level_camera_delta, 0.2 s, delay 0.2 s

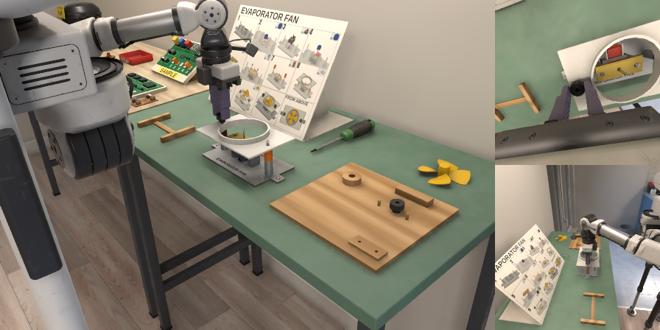R -83 390 968, 0 100 0, 58 0 -81, 24. Base. Camera 483, -3 48 88, 100 6 0

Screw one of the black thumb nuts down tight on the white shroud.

R500500500500604500492 B500500500
